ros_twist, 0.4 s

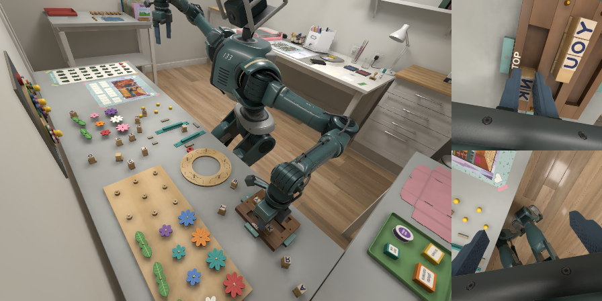R 331 -331 282, 0 -1 -100, -51 -86 1, 110. L 146 617 38, 0 0 -100, -93 -38 0, 17. Base. Camera 423 861 598, -31 -68 -66, -94 30 13

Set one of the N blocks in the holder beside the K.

right_twist: {linear: {x: 0.000, y: 0.000, z: 0.000}, angular: {x: 0.00, y: 0.00, z: 0.00}}
right_gripper: {position: 0.110}
left_twist: {linear: {x: 0.000, y: 0.000, z: 0.000}, angular: {x: 0.00, y: 0.00, z: 0.00}}
left_gripper: {position: 0.034}
cmd_vel: {linear: {x: 0.000, y: 0.000}, angular: {z: 0.000}}
